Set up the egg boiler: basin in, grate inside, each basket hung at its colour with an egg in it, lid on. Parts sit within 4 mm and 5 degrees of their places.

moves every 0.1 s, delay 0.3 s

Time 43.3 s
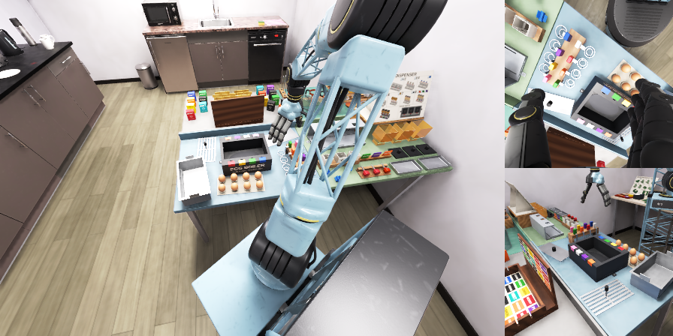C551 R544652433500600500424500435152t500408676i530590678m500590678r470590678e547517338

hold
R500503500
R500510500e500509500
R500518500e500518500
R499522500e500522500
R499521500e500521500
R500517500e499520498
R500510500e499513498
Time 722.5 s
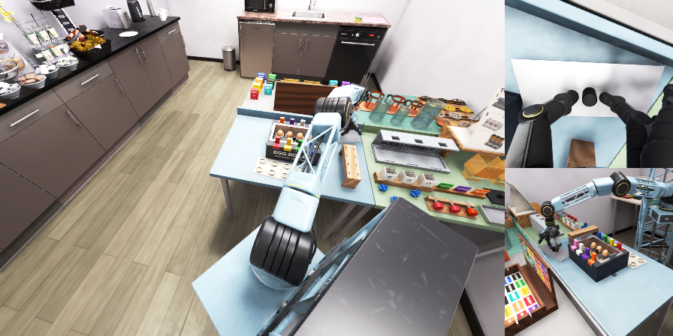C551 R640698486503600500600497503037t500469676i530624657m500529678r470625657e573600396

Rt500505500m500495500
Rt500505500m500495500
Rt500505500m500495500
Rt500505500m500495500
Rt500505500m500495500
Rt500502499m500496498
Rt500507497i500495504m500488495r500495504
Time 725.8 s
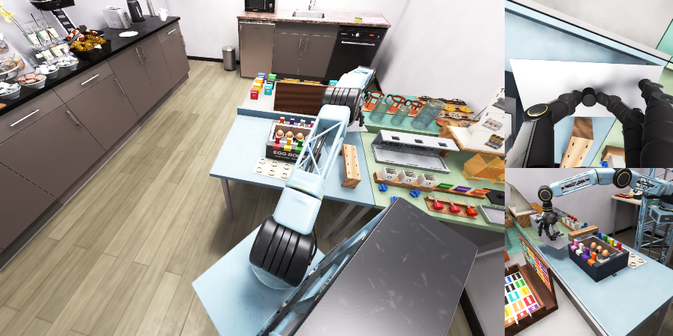C551 R640670486503600500600497503021t500477675i530595676m500522678r470595676e574585390

R461480487499504500500
R454489485500504500500
R448496483500504500500e468455482
R443498481499505500500e475457477
R440499480499506500500e481459473
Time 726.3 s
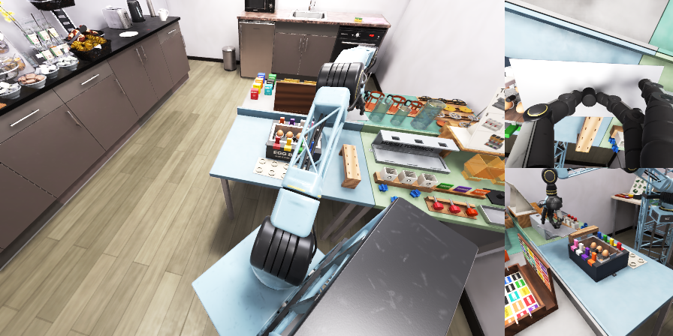C551 R624651481503600500600497497021t500477675i530595676m500522678r470595676e558561384

R437498480499506500500e485463471
R437498480499506500500e488468472
R438499480500506500500e488472474
R438500480500505501500e487476477
R443502481499505501500e490482481
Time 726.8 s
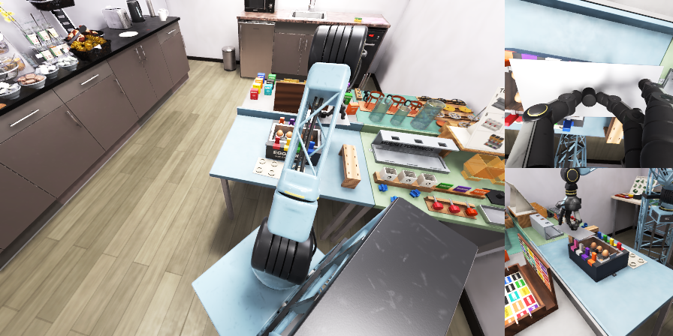C551 R593651471504600499599496487021t500477675i530595676m500522678r470595676e548539370

R452507485499504500500e494488487
R473514491
R491517497500501501500
R500513500
hold
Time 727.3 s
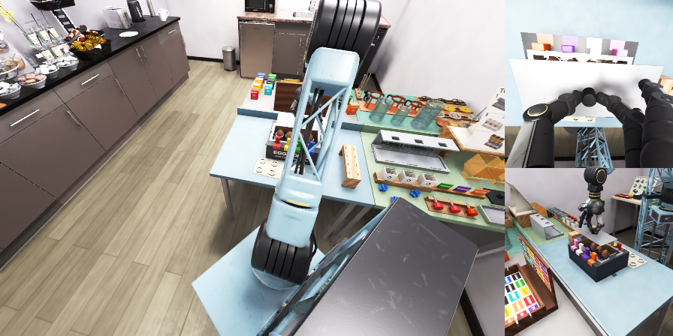C551 R563654461505600499598495479021t500477675i530595676m500522678r470595676e543530361

R500499500
hold
hold
hold
hold
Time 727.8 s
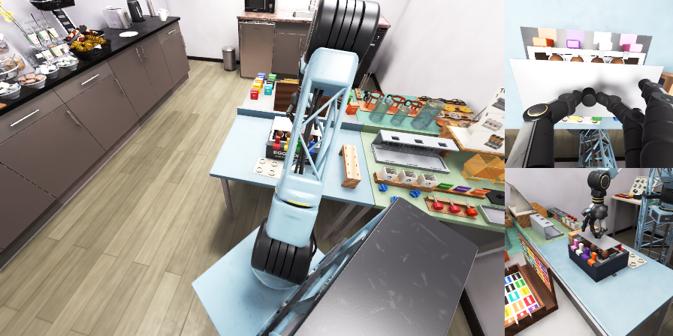C551 R563657461504600499597496478021t500477675i530595676m500522678r470595676e543531362

R499505500
R499511500
R499514499
R499514499
R499512500
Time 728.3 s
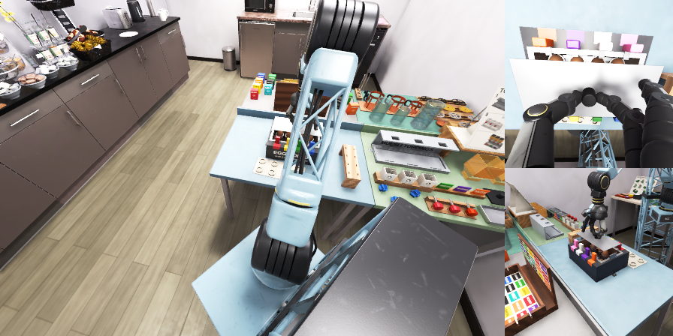C551 R562660461504600499597496478021t500477675i530595676m500522678r470595676e543532363

R500509500
R500504500
hold
hold
hold
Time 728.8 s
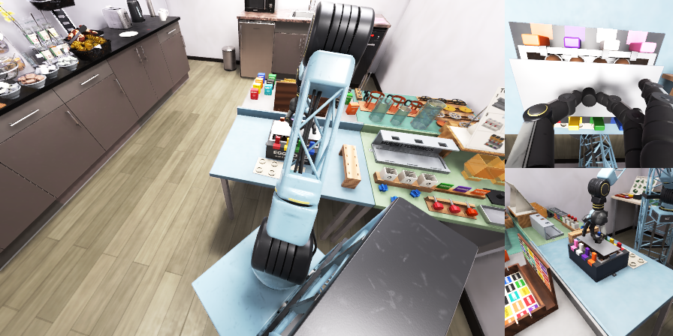C551 R562665461504600499597496478021t500477675i530595676m500522678r470595676e543534365

R501500500
R500502500
R500504500
R500505499
R500506499
R500506500
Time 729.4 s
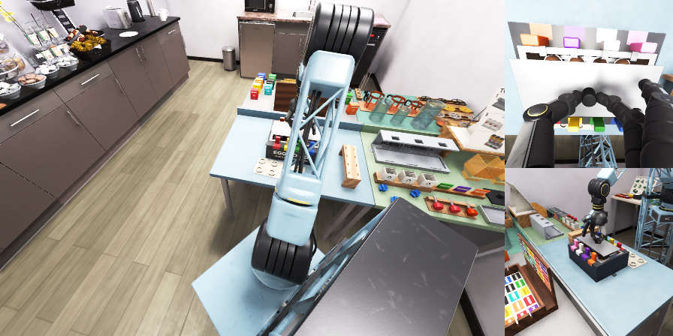C551 R562666461504600499597496478021t500477675i530595676m500522678r470595676e543534366

R500505500
R500505500
R500505500
R499505500
R500505500
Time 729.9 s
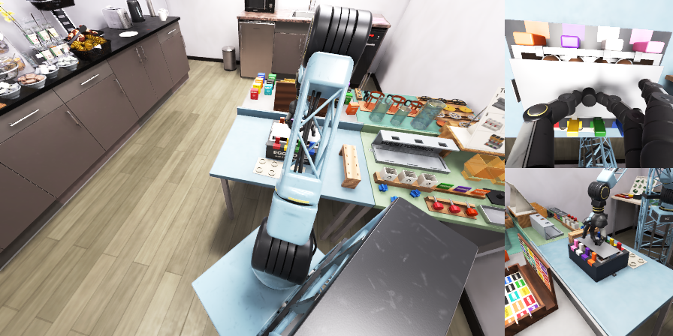C551 R562670461504600499597496478021t500477675i530595676m500522678r470595676e543535367

R500505499
R500505500
R499505500
R499505500
hold
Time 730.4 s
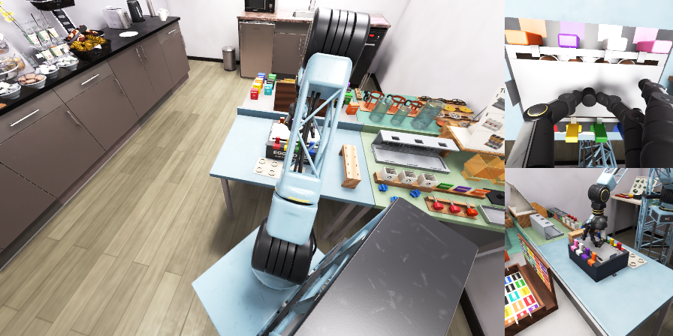C551 R562673461504600499597496478021t500477675i530595676m500522678r470595676e544537368

R500500500
hold
hold
hold
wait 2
Rt500509497m500486495
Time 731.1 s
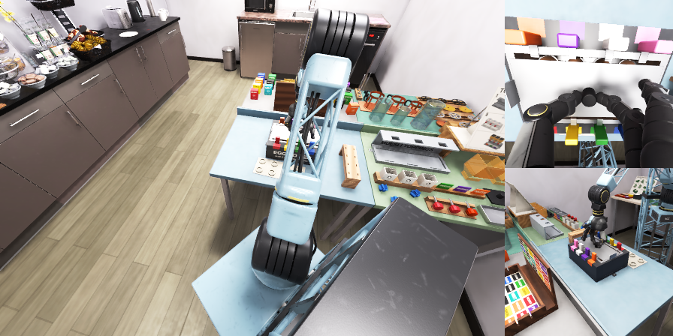C551 R562673461504600499597496478021t500477675i530595676m500522677r470595676e544537369

Rt500502499m500497499
Rt500499500m500501500
hold
Rt500499500
Rt500499500m500500499
Rt500496500m500503500
Rt500491500i500512493m500508500r500512494
Rt500488500i500517491m500512500r500520489
Rt500487500i500523485m500512500r500520488
Rt500487500i500517488m500512500r500516489
Rt500490500i500512490m500509500r500511491
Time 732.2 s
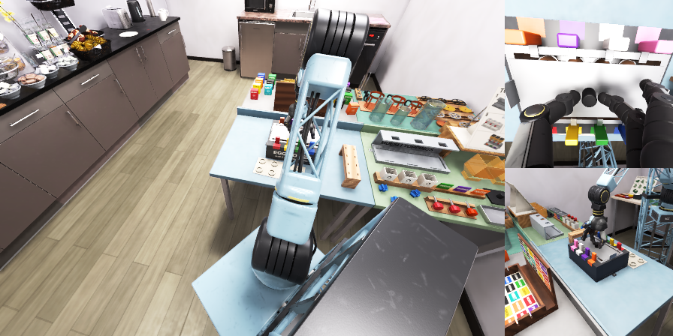C551 R562673461504600499597496478038t500469675i530604672m500530678r470605671e544537369

Ri500508494r500508493
Rr500505496
hold
Rr500501499
R500496499
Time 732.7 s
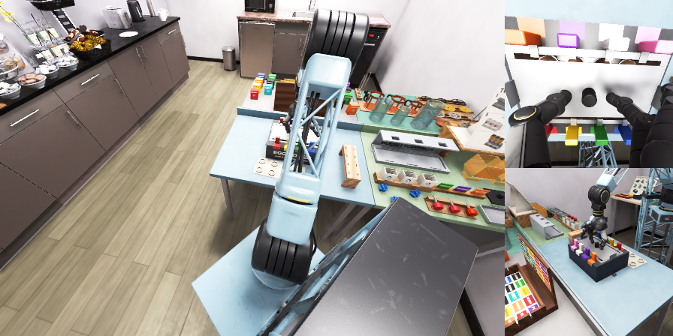C551 R562673461504600499597496478064t500456675i530624657m500543678r470624657e544537369

R500486499
R500473500i500500499
R500459500r500503497
R500450500i500501499r500503497
R500445500e497484481
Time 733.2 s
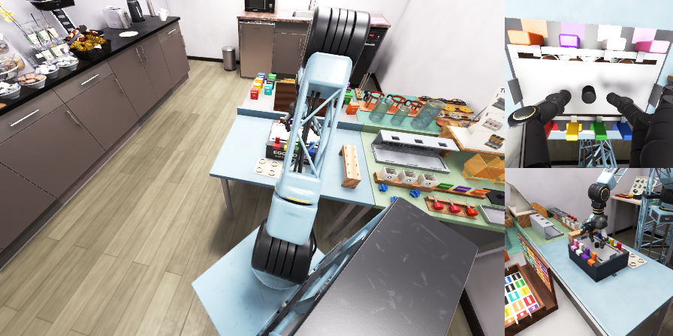C551 R562667461504600499597496478064t500455675i530624658m500543678r470620661e543535366

R500447500r500503497e498487483
R500459500r500503497e498491488
R500474500r500503497
R501489500r500503497
hold
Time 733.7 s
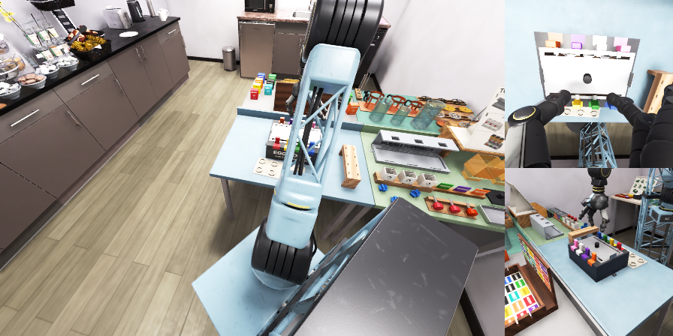C551 R562641461504600500597496478064t500455675i530625657m500543678r470618663e540527357

hold
hold
Rr500506495
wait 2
Rr500505496
Rr500505496
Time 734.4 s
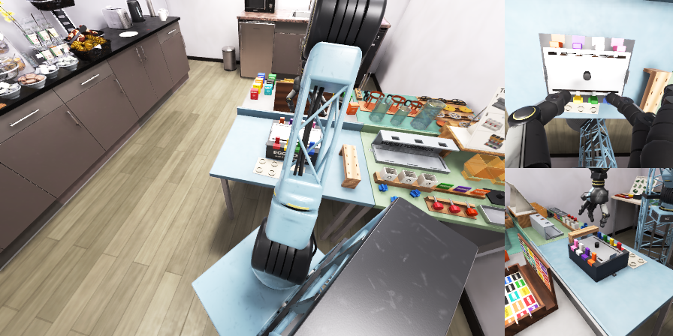C551 R562638461504600499597496478064t500455675i530625657m500543678r470616664e540526356

Rr500505496
Rr500504496
Rr500503497
hold
hold
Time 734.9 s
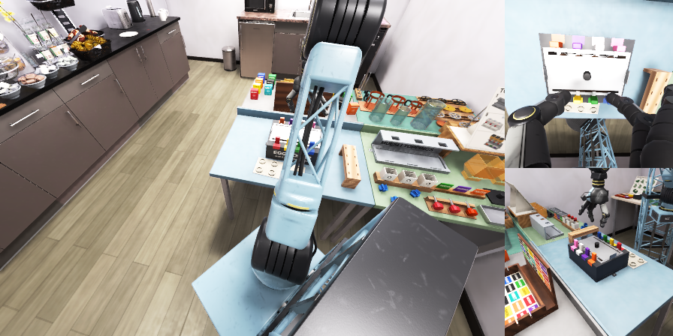C551 R562638461504600499597496478064t500455675i530625657m500543678r470622659e540526356

hold
hold
hold
hold
hold
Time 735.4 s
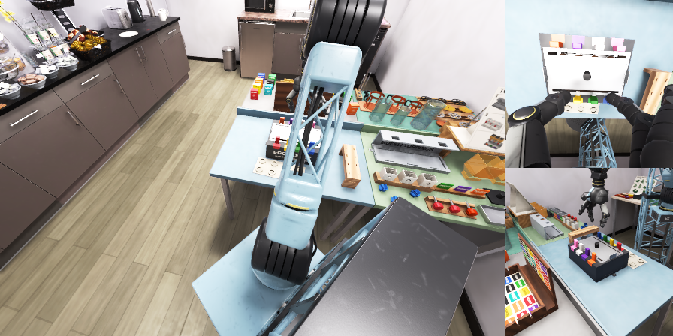C551 R562638461504600499597496478064t500455675i530625657m500543678r470624657e540526356

hold
hold
hold
hold
hold
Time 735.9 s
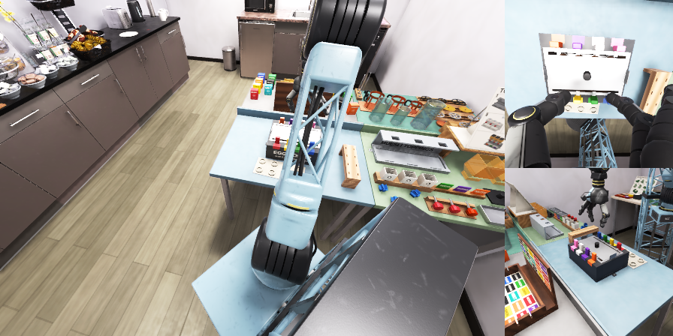C551 R562638461504600499597496478064t500455675i530625657m500543678r470624657e540526356

done
